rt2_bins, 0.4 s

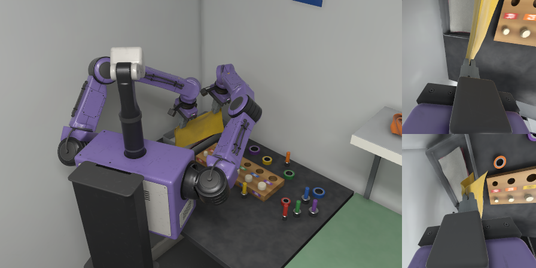R 659 -41 191, 15 27 -95, -47 -83 -31, 2. L 499 48 193, 15 27 -95, -46 -83 -31, 2. Base. Camera -820 -581 1159, 76 31 -57, 37 -93 -2

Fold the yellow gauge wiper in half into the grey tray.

0 128 128 128 128 128 128 255 128 128 128 128 128 128 255 194 131 146
